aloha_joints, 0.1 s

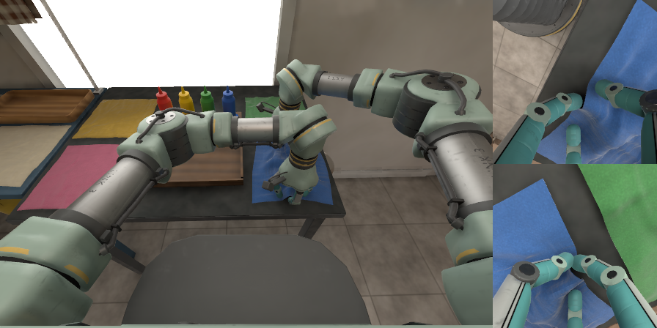R joints 92 20 -104 72 -114 89 -95, 613 -124 17, 9 0 -100, 50 -86 5, 25, tips 0 -10 148, 3 2 148, -41 24 146. L joints 79 -5 -86 90 -135 116 116, 386 -126 16, -8 0 -100, 49 87 -5, 37, tips 0 33 146, -1 0 146, -38 -24 146. Torso joints 280. Base. Head 0 50. Camera 101 0 510, 64 0 -77, 0 -100 0
[1.370, -0.090, -1.500, 1.573, -2.364, 2.021, 2.032, 0.26, 0.000, 0.033, 0.146, -0.001, 0.000, 0.146, -0.038, -0.024, 0.146, 1.607, 0.350, -1.819, 1.252, -1.995, 1.552, -1.653, 0.17, 0.000, -0.010, 0.148, 0.003, 0.002, 0.148, -0.041, 0.024, 0.146, 0.280, 0.000, 0.000, 0.000, -0.001, 0.873]

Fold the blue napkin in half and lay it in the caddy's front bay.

[1.367, -0.089, -1.501, 1.568, -2.363, 2.017, 2.028, 0.07, 0.000, -0.001, 0.130, -0.033, 0.019, 0.108, 0.004, 0.002, 0.125, 1.600, 0.353, -1.821, 1.253, -1.997, 1.548, -1.651, 0.15, 0.000, -0.004, 0.147, 0.002, 0.001, 0.147, -0.043, 0.024, 0.147, 0.280, 0.000, 0.000, 0.000, -0.002, 0.873]
